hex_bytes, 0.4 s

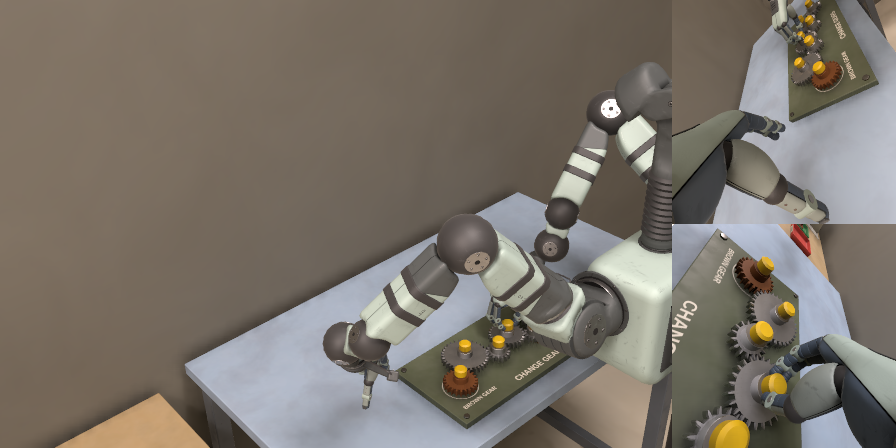R 298 1148 1438, 3 100 2, -99 4 -16, 16, tips 12 24 104, 20 51 105, 6 53 104, -9 37 47. L 5 1069 1176, 1 100 0, -36 1 -93, 81, tips 12 10 103, 20 -89 104, 5 -89 105, -8 -34 55. Base. Camera 1209, -3 52 85, 100 6 0

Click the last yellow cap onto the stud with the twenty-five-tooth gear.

8007FE828800800800FF580680E7F98008008007FC7F3800800800800806801801800800800000800800800800800800800800800800800800800800800
